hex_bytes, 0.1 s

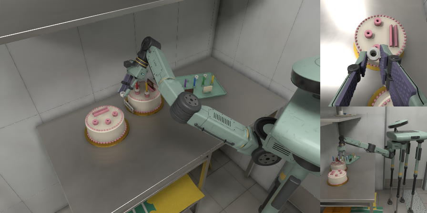R -167 684 872, -52 76 -40, -61 0 79, 21. Base. Camera 897, 0 67 75, 100 0 0

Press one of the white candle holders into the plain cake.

82B8428F383B7FF7BAFF5800800800
